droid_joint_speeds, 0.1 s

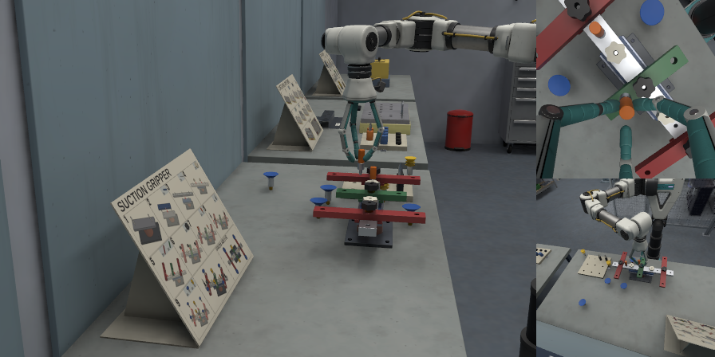R joints 95 36 -94 94 -85 90 128, 506 -94 210, -3 -1 -100, -34 94 1, 24, tips 0 -14 200, 13 8 201, -23 13 199. Torso joints 446. Base. Camera 455 1519 603, 17 -95 -27, -98 -18 0

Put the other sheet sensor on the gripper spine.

[-0.02, -0.52, 0.02, -0.22, 0.04, 0.01, 0.78, 0.95, 0.000, 0.000, 0.000, 0.000, 0.000, 0.000, 0.000, 0.000, 0.000, 0.000, 0.000, 0.000, 0.00]
